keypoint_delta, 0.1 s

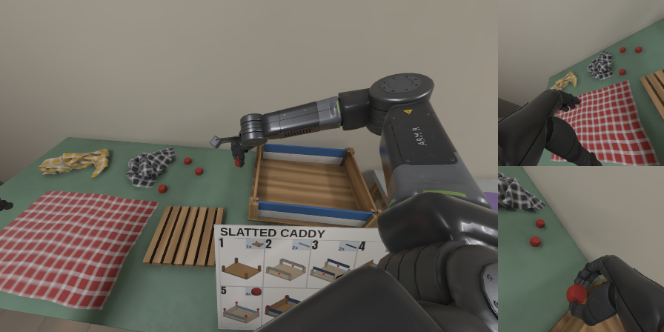R -36 469 499, 0 100 0, -33 0 94, 28, tips 16 25 124, 24 68 126, 6 67 125, -10 43 56, -22 42 51. L -479 315 146, 0 100 0, 26 0 -97, 96, tips 15 12 123, 21 -106 124, 4 -106 125, -13 -107 122, -28 -104 102. Base. Head -25 45. Camera 628, 0 71 71, 100 0 0

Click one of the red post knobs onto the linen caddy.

R537490510493499513508499486t503529490i498484495m500487495r500499500l500500500 L500500500500501500500501500
